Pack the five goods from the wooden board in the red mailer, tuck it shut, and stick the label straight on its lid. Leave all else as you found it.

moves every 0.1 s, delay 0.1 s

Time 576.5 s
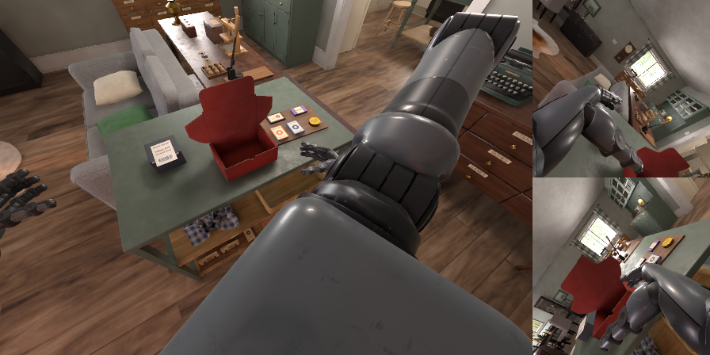C556 R535625353401505511511511599096t517487622i529606624m506607625r482607621e580540335 L391586299557509582582489444096t517513622i529394624m506393625r482393621e434621185 E449556

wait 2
L500500499501500497500
L500499497502499493500
L500498495502498489500e504501495
L500497494503498484500e505501493
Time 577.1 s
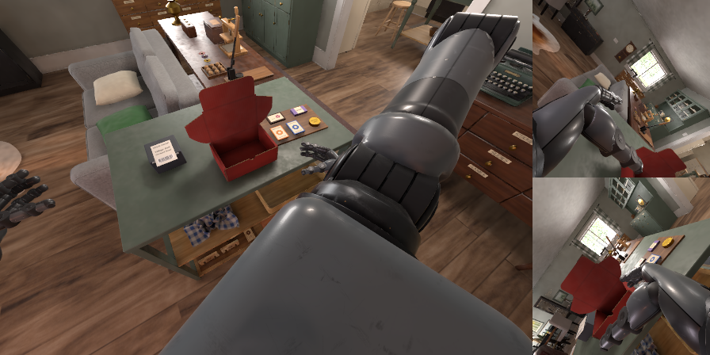C556 R535625353401505511511511599096t517487622i529606624m506607625r482607621e580540335 L391586299557505582582486445096t517513622i529394624m506393625r482393621e435621185 E449556

L500496492505498480500e508502493
L499496490506497476500e511503492
L498497488506497471500e513503491
L497497486507497467500e515503490
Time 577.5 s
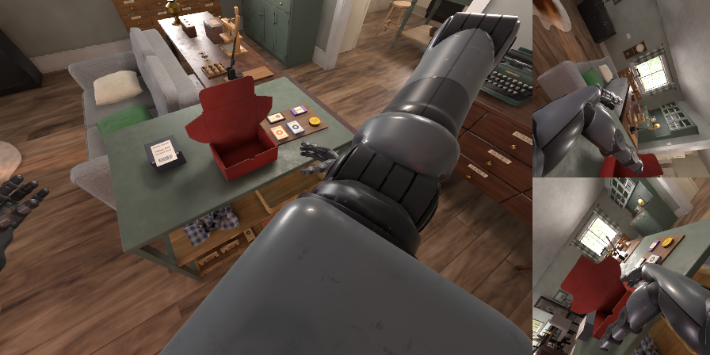C556 R535625353401505511511511599096t517487622i529606624m506607625r482607621e580540335 L391584295552484584577466446096t517513622i529394624m506393625r482393621e438622182 E449556

L495497484509497464500e517502488
L493499482510497460500e518502487
L491501479510498457500e520502487
L490504477511498454500e521501486
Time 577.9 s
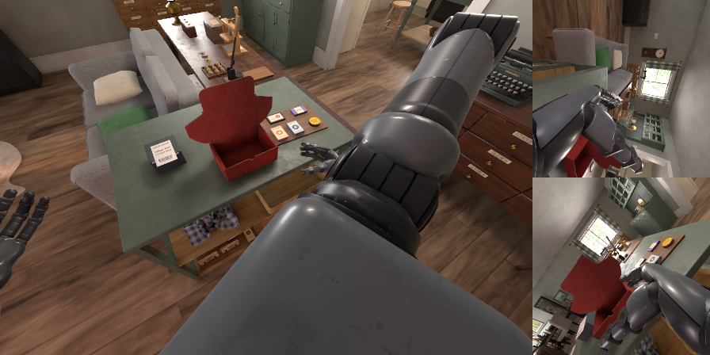C556 R535625353401505511511511599096t517487622i529606624m506607625r482607621e580540335 L388582288529450582553437443096t517513622i529394624m506393625r482393621e445623177 E449556

L490506476513498452500e523500485
L489509475514498450500
L489513473514499449500
L490516472516499448500
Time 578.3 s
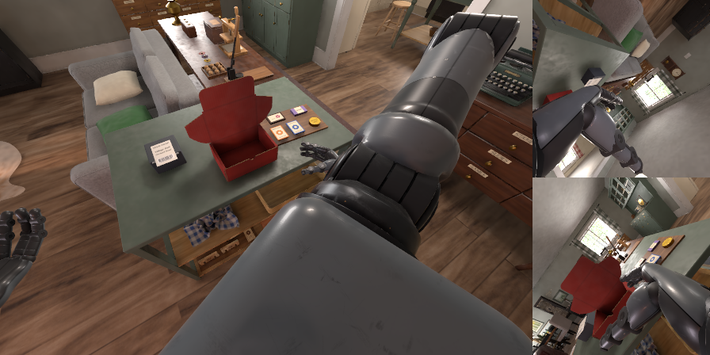C556 R535625353401505511511511599096t517487622i529606624m506607625r482607621e580540335 L381584276475432569497430429096t517513622i529394623m506393625r482393621e457622169 E449556

L492518472517499447500
L494520472518500447500
L496522473519500448500
L498523473520499448500e526493488
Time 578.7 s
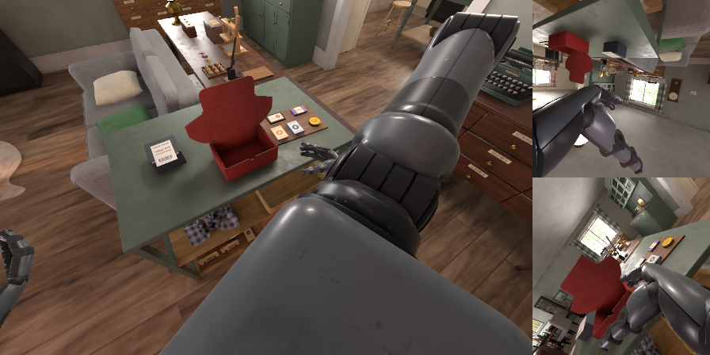C556 R535625353401505511511511599096t517487622i529606624m506607625r482607621e580540335 L376592265431452554459464416096t517513622i529394623m506393625r482393621e465621163 E449556

L501522474521499450500e527493490
L504521476521499453500e525491490
L505520478521498455500e523490490
L506518479521498457500e522490492
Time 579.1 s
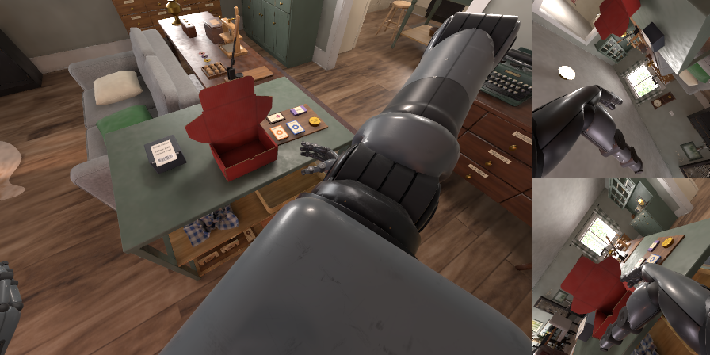C556 R535625353401505511511511599096t517487622i529606624m506607625r482607621e580540335 L376605252411505545459534415096t517513622i529394623m506393625r482393621e478616157 E449556

L507517480521498460500
L508515482520497463500
L508513484519497467500
L507510486518497471500e517493497
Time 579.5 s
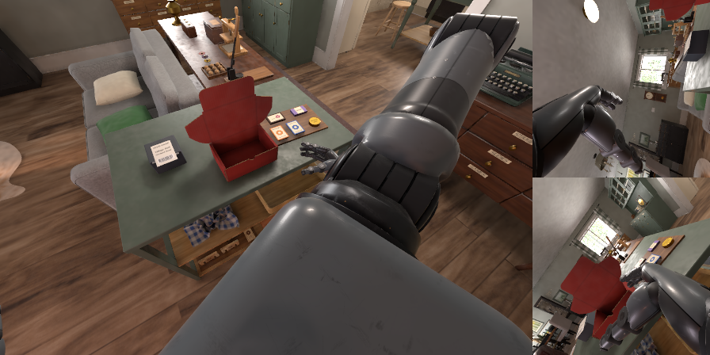C556 R535625353401505511511511599096t517487622i529606624m506607625r482607621e580540335 L379612244421538548490570429096t517513622i529394623m506393625r482393621e485612154 E449556

L507508488516497474500e515494499
L506507490513497478500
L504505491511497482500
L504504493509498486500
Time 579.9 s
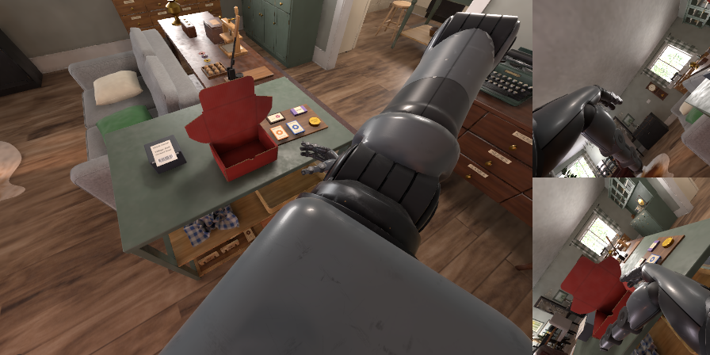C556 R535625353401505511511511599096t517487622i529606624m506607625r482607621e580540335 L383616239437554556524582448096t517513622i529394623m506393625r482393621e490609152 E449556

L503503495507498491500
L501502497504499495500
hold
L500500500500500499500
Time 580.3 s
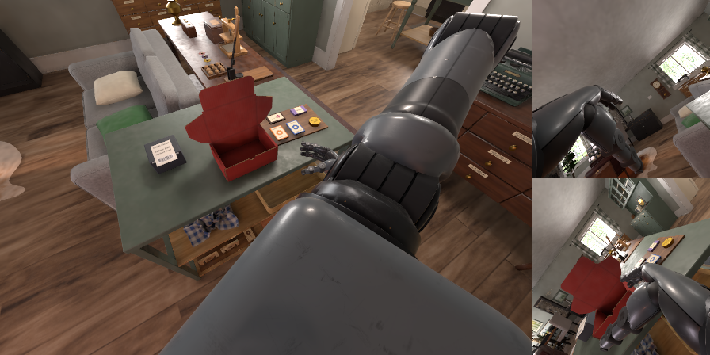C556 R535625353401505511511511599096t517487622i529606624m506607625r482607621e580540335 L385618237444557560539582458096t517513622i529394623m506393625r482393621e493607151 E449556

hold
hold
hold
R499500500499500501500
R496502498496501503500
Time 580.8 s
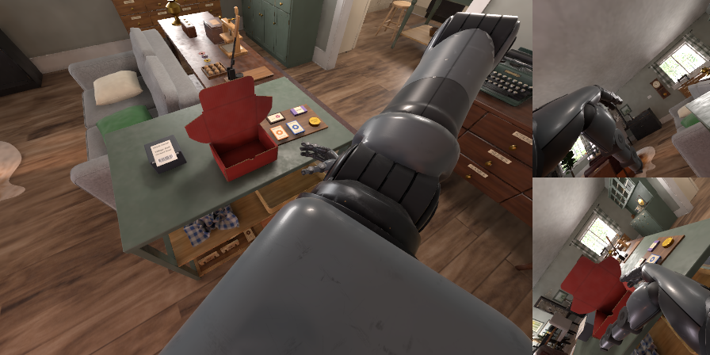C556 R535625353401505511511511599096t517487622i529606624m506607625r482607621e580540335 L385618237444557560539582458096t517513622i529394623m506393625r482393621e493607151 E449556

R491505496492502507500
R486507494487504511500
R481509492482505515500
R477510491477507519500
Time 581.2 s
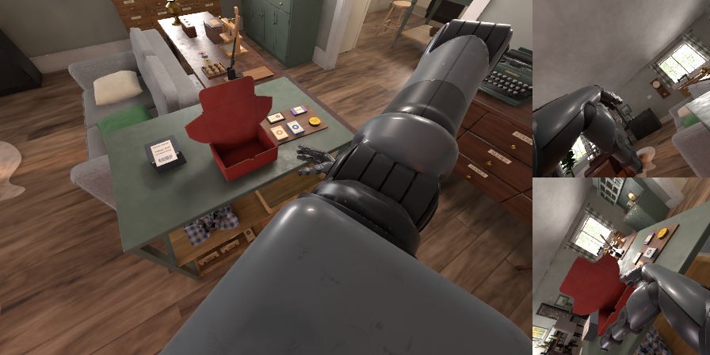C556 R532627352401496514513524596096t517487622i529606623m506607625r482607621e580543336 L385618237444557560539582458096t517513622i529394623m506393625r482393621e493607151 E449556

R473512489473509523500e507523497
R471512486469510527500
R470512484465512531500
R467511484462514534500e507532492
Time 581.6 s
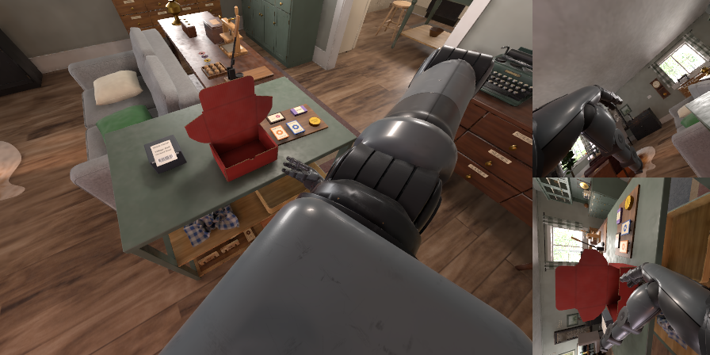C556 R521631348410472533508563577096t517487622i529606623m506607625r482607621e582553335 L385618237444557560539582458096t517513622i529394623m506393625r482393621e493607150 E449556

R466511483459515537500e510533487
R467509482457517540500e511533484
R467505483456519542500e510533481
R469502484455521544500e511531477
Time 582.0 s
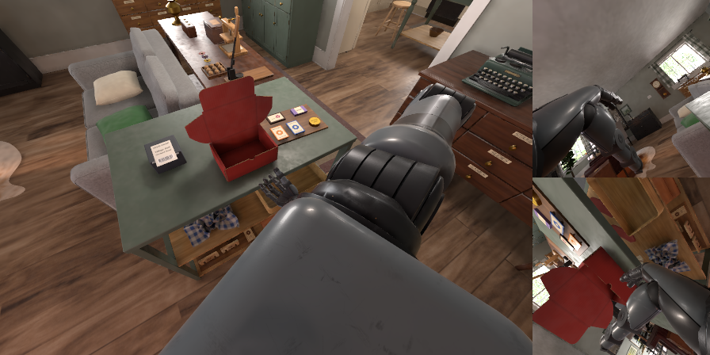C556 R507636342443461572475592530096t517487622i529606623m506607625r482607621e586568330 L385618237444557560539582458096t517513622i529394623m506393625r482393621e493607151 E449556

R469499485455523546500e512531473
R471496488456523546500e511528470
R473492492457523546500e511524467
R474490498458523546500e511520466
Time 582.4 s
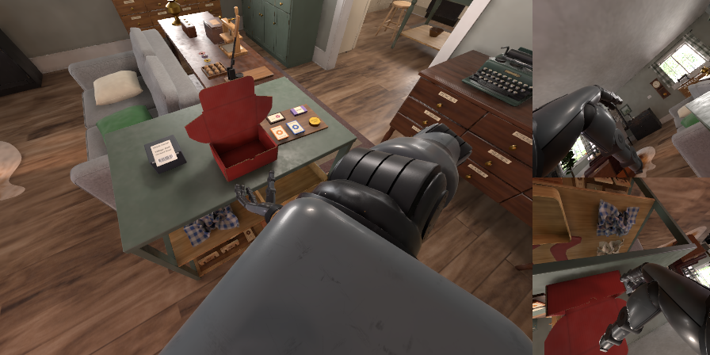C556 R496637337491499600421561493096t517487622i529606623m506607625r482607621e590582318 L385618237444557560539582458096t517513622i529394623m506393625r482393621e493607151 E449556

R475492505459519542500e510513468
R478495511463512537500e511504473
R481494515466508534500e511499477
R486489515469507531500e510497479
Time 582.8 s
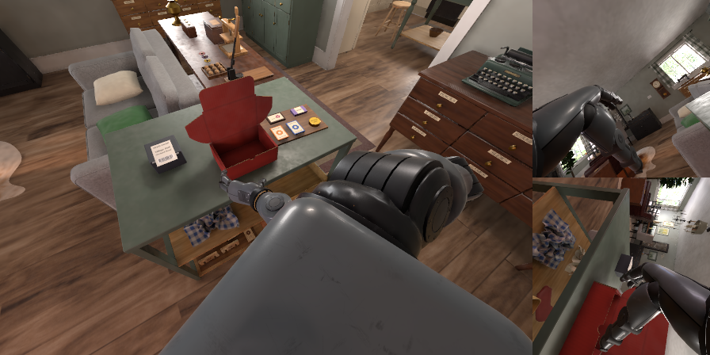C556 R485637338501556583400499502096t517487622i529606623m506607625r482607621e594589305 L385618237444557560539582458096t517513622i529394623m506393625r482393621e493607151 E449556

R490483514472506529500e509497479
R493478513475505527500e508497479
R497476513479504524500e507497481
R500476512482504522500e506497483
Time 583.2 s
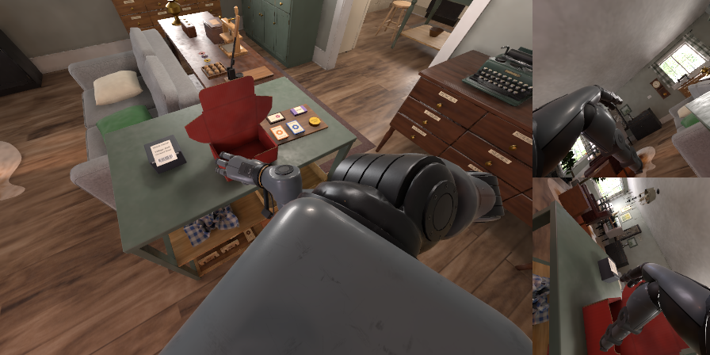C556 R479631343477582553411461522096t517487622i529606623m506607625r482607621e598587296 L385618237444557560539582458096t517513622i529394623m506393625r482393621e493607151 E449556

R502478510485503519500
R502480508488502515500
R502484506491502511500
R502488504494501507500
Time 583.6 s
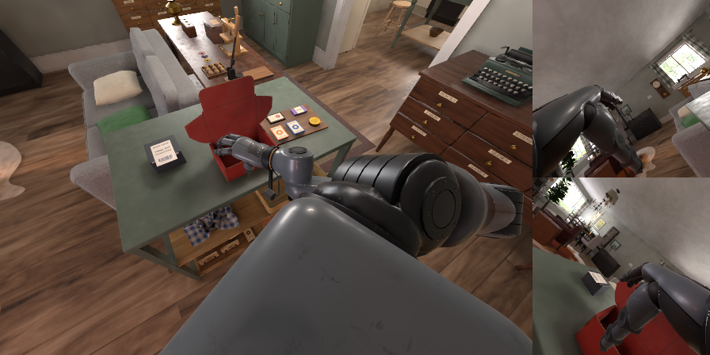C556 R478621346455583534426444538096t517487622i529606623m506607625r482607621e600586290 L385618237444557560539582458096t517513622i529394623m506393625r482393621e493607150 E449556

R501494502497500504500
R500498500
hold
hold
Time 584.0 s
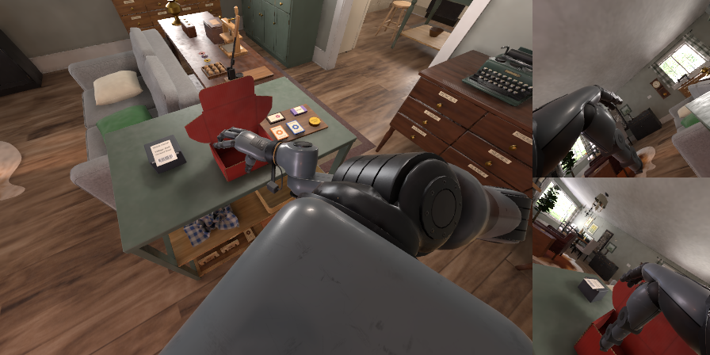C556 R479618347449581530430441542096t517487622i529606623m506607625r482607621e601585288 L385618237444557560539582458096t517513622i529394623m506393625r482393621e493607150 E449556

hold
B500500498
B500500493
B500500485
B500500478
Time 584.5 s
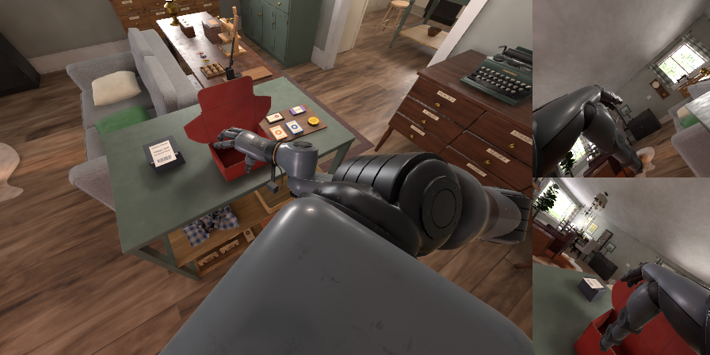C556 R479618347450581530430441542096t517487622i529606623m506607625r482607621e601586288 L385618237444557560539582458096t517513622i529394623m506393625r482393621e493607150 E449556

R501500500 B500500471
L500500501 B500500466
R501500500 B500500460
R501500500500501500500 B500500454
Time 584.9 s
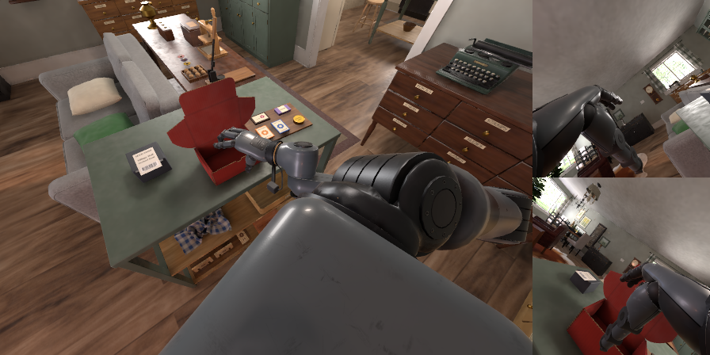C556 R479618347450581530430441542096t517487622i529606623m506607625r482607621e600585289 L385618237444557560539582458096t517513622i529394623m506393625r482393621e494607150 E449556

B500500448
B500500443
B500500439
L500500501 B500500434
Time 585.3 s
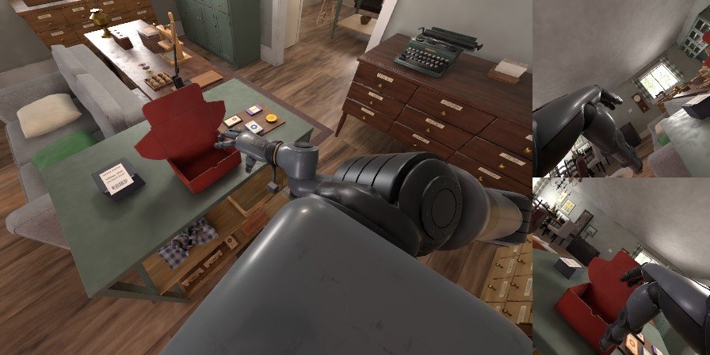C556 R479618347450581530431441542096t517487622i529606623m506607625r482607621e599586289 L385618237444557560539582458096t517513622i529394623m506393625r482393621e494607150 E449556

B500500430
B500500426
B500500423
B500500419
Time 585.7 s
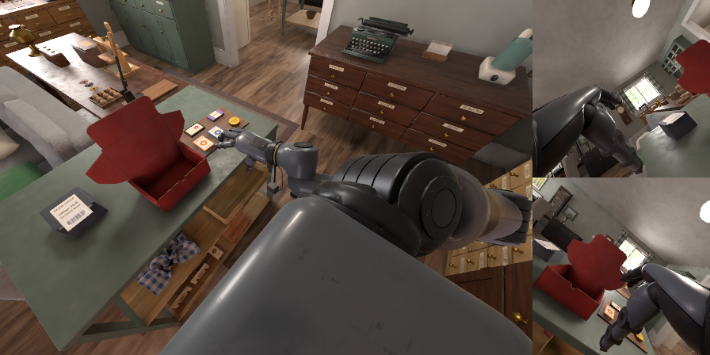C556 R479618347450581530431441542096t517487622i529606623m506607625r482607621e599586290 L385618237444557560539582458096t517513622i529394623m506393625r482393621e495607150 E449556

R501500501 B500500418
B500500416
R500500500 B500500414
B500500413
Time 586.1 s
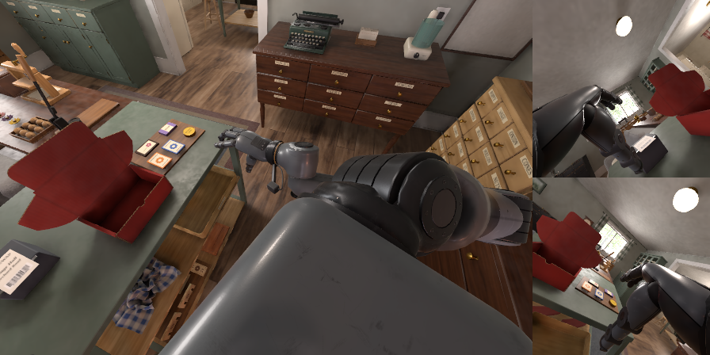C556 R479618348450581530431442542096t517487622i529606623m506607625r482607621e599586290 L385618237444557560539582458096t517513622i529394623m506393625r482393621e495607150 E449556

B500500414
B500500414
B500500415
B500500417
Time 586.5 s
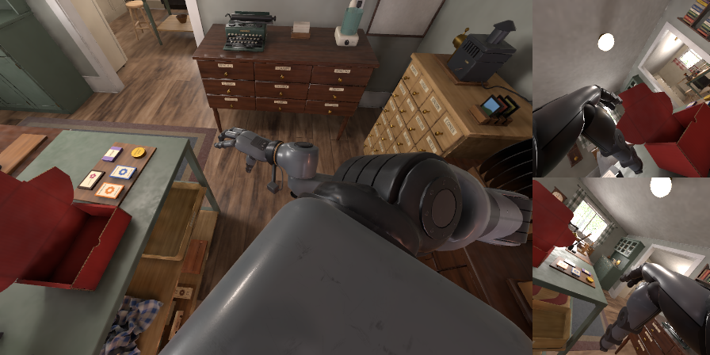C556 R479618347450581530431441542096t517487622i529606623m506607625r482607621e599586290 L385618237444557560539582458096t517513622i529394623m506393625r482393621e495607150 E449556

B500500419
B500500422
B500500424
B500500427
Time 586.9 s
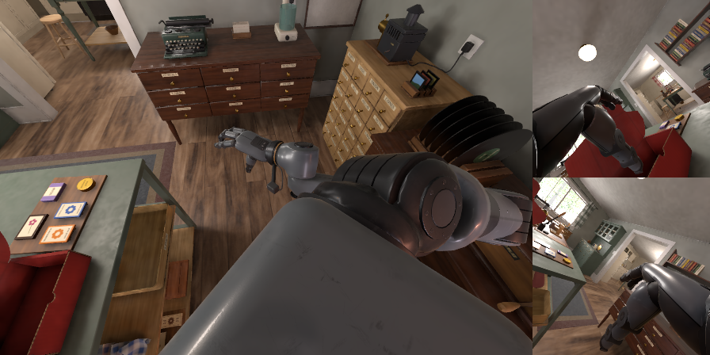C556 R479618347450581530431441542096t517487622i529606623m506607625r482607621e599586290 L385618237444557560539582458096t517513622i529394623m506393625r482393621e495607150 E449556

B500500432
B500500437
B500500441
B500500447
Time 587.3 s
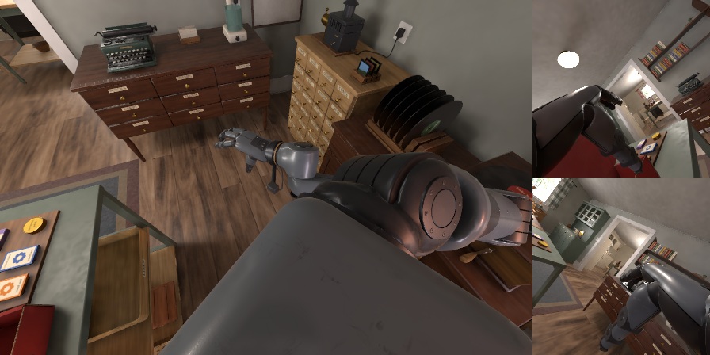C556 R479618347450581530431441542096t517487622i529606623m506607625r482607621e599586289 L385618237444557560539582458096t517513622i529394623m506393625r482393621e494607150 E449556

B500500453
R499500500 B500500458
L500500499 B500500464
B500500470
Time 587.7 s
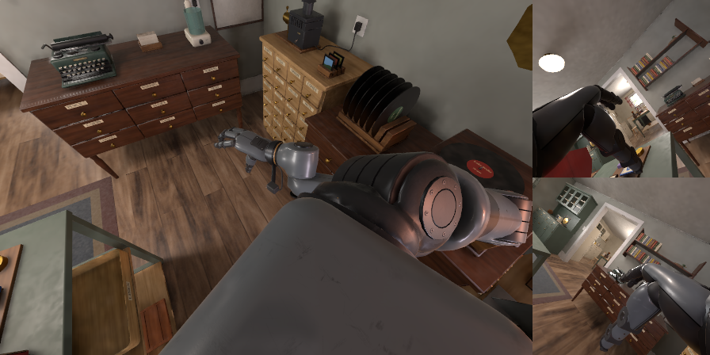C556 R479618347450581530431441542096t517487622i529606623m506607625r482607621e601586287 L385618237444557560539582458096t517513622i529394623m506393625r482393621e493607151 E449556

B500500477
B500500484
R499500499 L500500499 B500500490
B501500496
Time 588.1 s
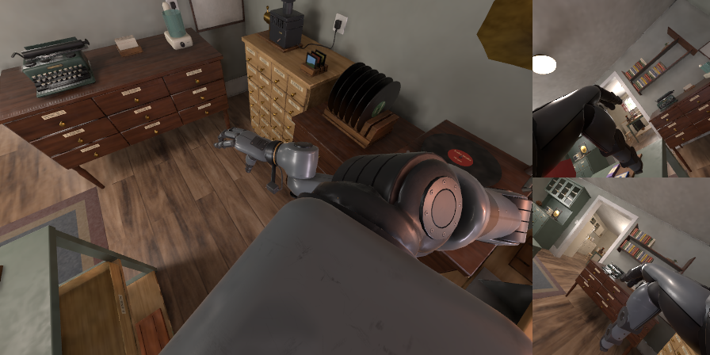C556 R479618347450581530431441542096t517487622i529606623m506607625r482607621e600586288 L385618237444557560539582458096t517513622i529394623m506393625r482393621e493607151 E449556

B507500500
B519500501
B532500501
B543500500
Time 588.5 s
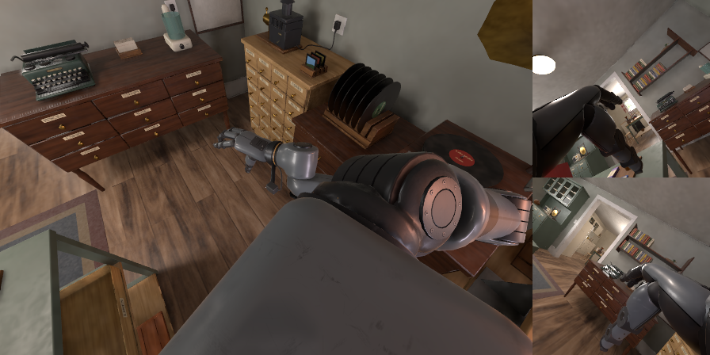C555 R478617348449581531431441542096t517487622i529606623m506607625r482607621e601586287 L384617237444557560539582458096t517513622i529394623m506393625r482393621e493607151 E449556

B552500500
B559500500
B562500501
B563500501
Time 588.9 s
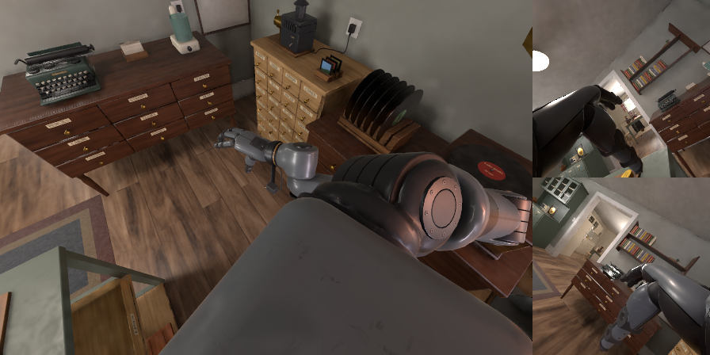C556 R479618347450581530431441542096t517487622i529606623m506607625r482607621e603586285 L385618237444557560539582458096t517513622i529394623m506393625r482393621e495607149 E449556

B562500500
B558500500
B552500500
R501499499 B542500500
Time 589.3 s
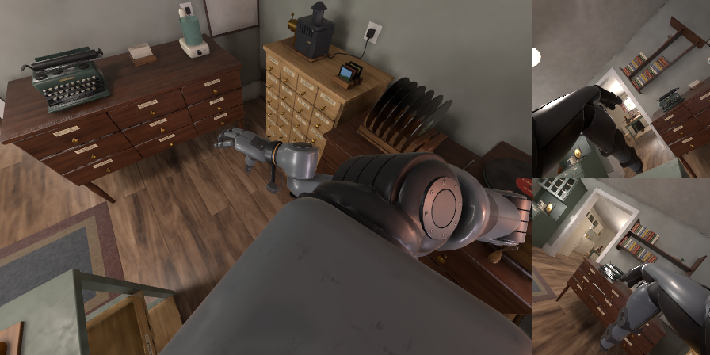C556 R479618347450581530431442542096t517487622i529606623m506607625r482607621e601586287 L385618237444558560539582458096t517513622i529394623m506393625r482393621e493607150 E449556

B531500500
B519500500
B507500501
B500500505
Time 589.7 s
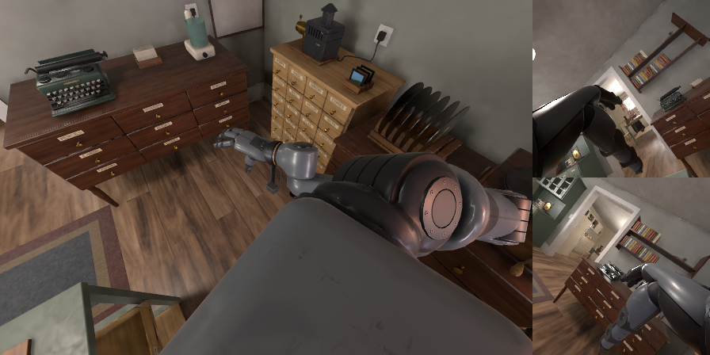C556 R479618347450581530431442542096t517487622i529606623m506607625r482607621e602586287 L385618237445558560539582458096t517513622i529394623m506393625r482393621e494607150 E449556

B499500513
B500500524
R498501501500499500500 B500500533
L498500500 B500500541
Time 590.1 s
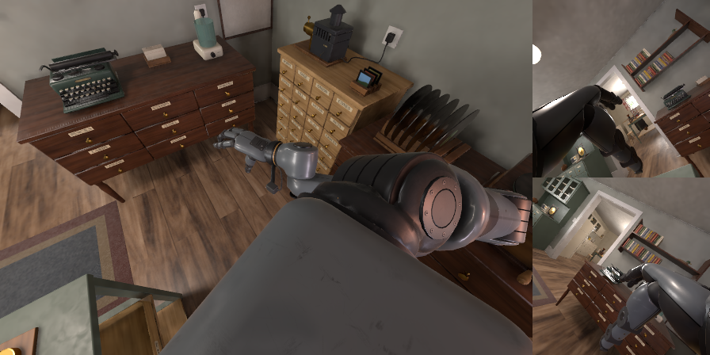C556 R479618347450581530431441542096t517487622i529606623m506607625r482607621e601586287 L385618237444557560539582458096t517513622i529394623m506393625r482393621e493607150 E449556

R499500500 B500500547
R500499499 B500500554
L501500499 B499500560
B500500566
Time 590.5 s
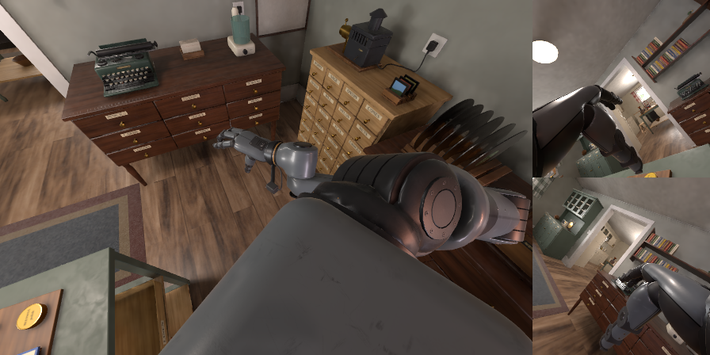C556 R478618347449581530430441541096t517487622i529606623m506607625r482607621e602586286 L384618236444557560539582458096t517513622i529394623m506393625r482393621e491607151 E449556

R499500500 B500500571
B500500575
B500500578
L500500499 B500500581
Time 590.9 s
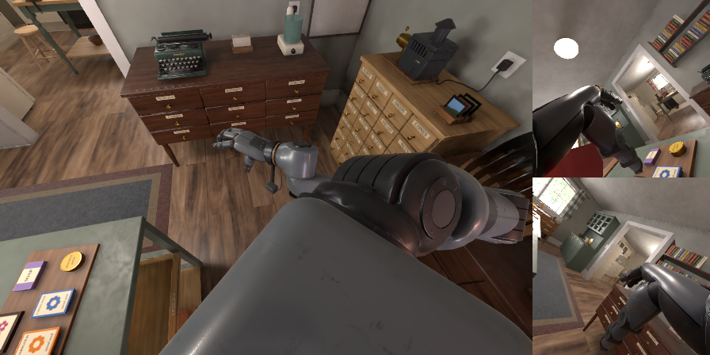C556 R478618347449581530430441541096t517487622i529606623m506607625r482607621e602586285 L385618236444557560539582458096t517513622i529394623m506393625r482393621e491606151 E449556

B500500583
B500500584
B500500583
B500500582
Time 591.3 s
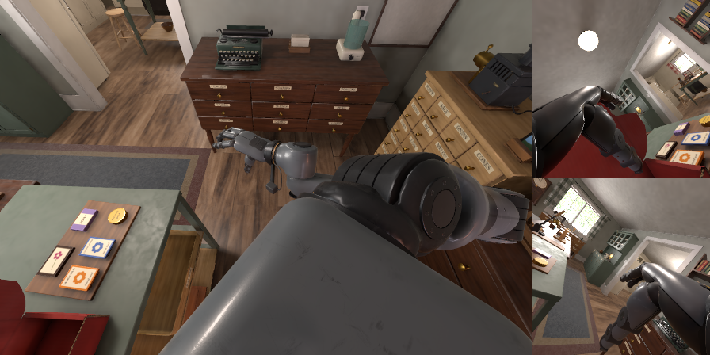C556 R478618347450581530430441541096t517487622i529606623m506607625r482607621e602586285 L385618236444557560539582458096t517513622i529394623m506393625r482393621e490606151 E449556

B500500579
B500500576
B500500572
B500500568
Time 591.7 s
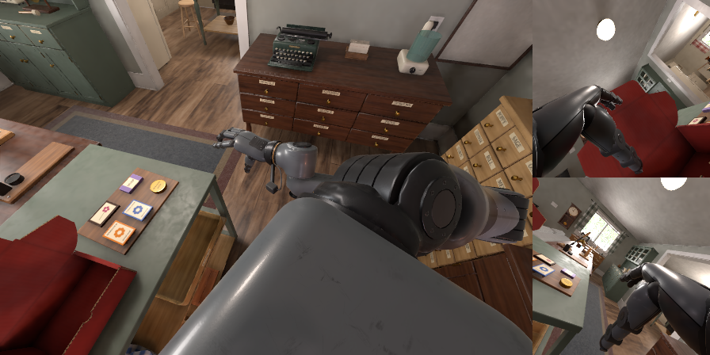C556 R478618347450581530430441541096t517487622i529606623m506607625r482607621e602586286 L385618236444557560539582458096t517513622i529394623m506393625r482393621e491606151 E449556

B500500561
B500500555
B500500548
R501500500 L500500501 B500500541
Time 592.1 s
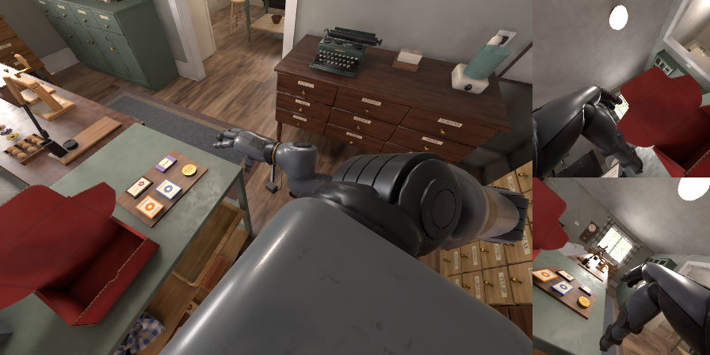C556 R478618347450581530430441541096t517487622i529606623m506607625r482607621e602586286 L385618236444557560539582458096t517513622i529394623m506393625r482393621e491606151 E449556

B500500532
B500500524
B500500515
R501500500 L500500501 B500500507
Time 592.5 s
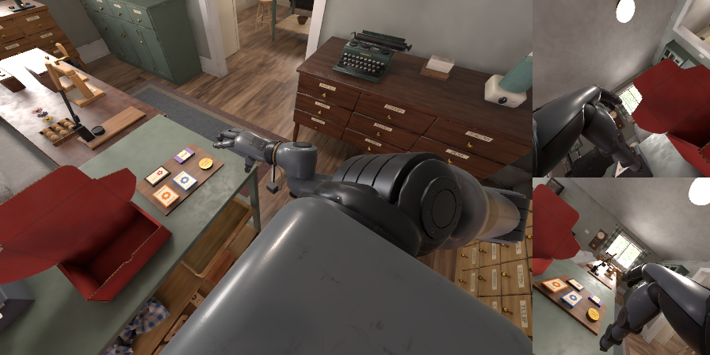C556 R478618347450581530430441541096t517487622i529606623m506607625r482607621e601586287 L385618236444557560539582458096t517513622i529394623m506393625r482393621e492607151 E449556

hold
hold
hold
E513498
E540495
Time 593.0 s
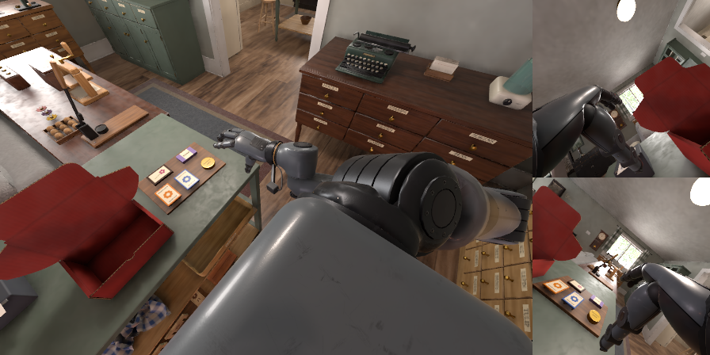C556 R479618347450581530431441542096t517487622i529606623m506607625r482607621e601586287 L385618237444557560539582458096t517513622i529394623m506393625r482393621e492607151 E449556

E574491
E604487
E623485
E626485
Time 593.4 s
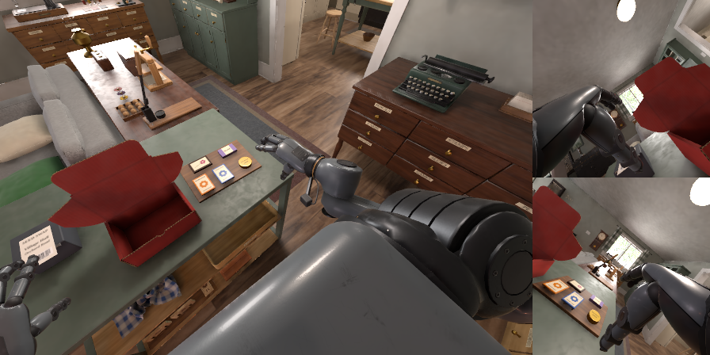C553 R515618349461581544447441561096t517487622i529606623m506607625r482607621e612586254 L391619273466557575524582448096t517513622i529394623m506393625r482393621e467607158 E467553

E611486
E582490
hold
hold
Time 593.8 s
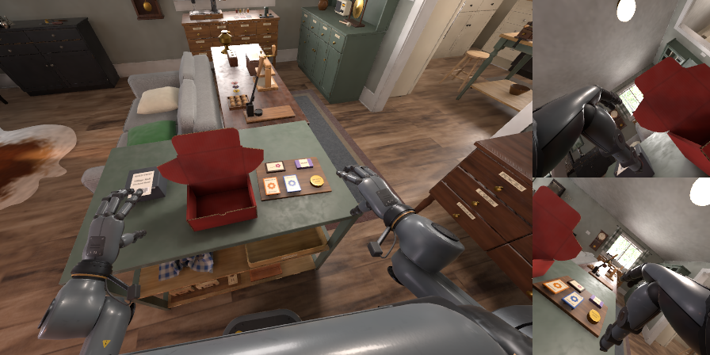C550 R565619331485581557479441578096t517487622i529606623m506607625r482607621e610587203 L420619318502557582499582443096t517513622i529394623m506393625r482393621e437608181 E494550

hold
hold
hold
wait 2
R486509519493501500500t500502500i500499500r500499500
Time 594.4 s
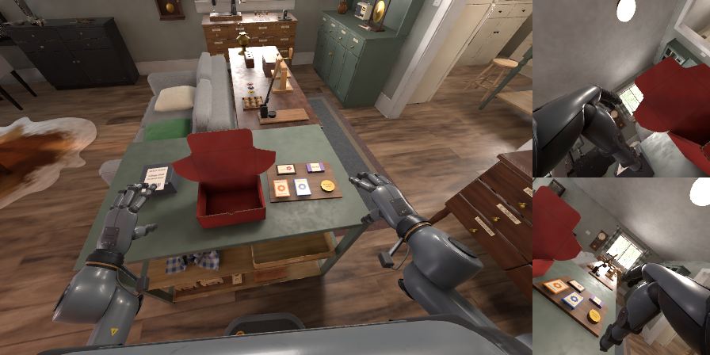C550 R569619328487581557483441579096t517487622i529606623m506607625r482607621e608587198 L424620321506557582496582443096t517513622i529394623m506393625r482393621e434608184 E496550

R474518537486502499500t500507502i500496501m500498500
R471522545483503498500t500503501i500498501r500499500 L500501502
R473523544483503497500t500499500i500501500m500499500
R473521542484503497500t500497499e501513584
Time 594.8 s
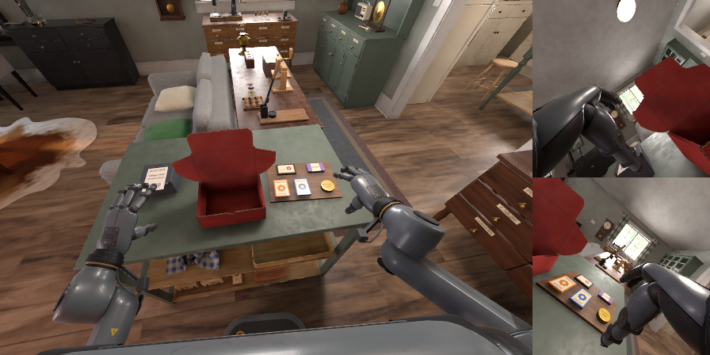C550 R560626340490589544485455588096t517492623i529603624m506606625r482606621e620589224 L424619321506557582496582443096t517513622i529394623m506393625r482393621e434608183 E496550

R472520541484504497500
R471522542483503498500 L500499499
R471523543483503498500
R472524542484503498500
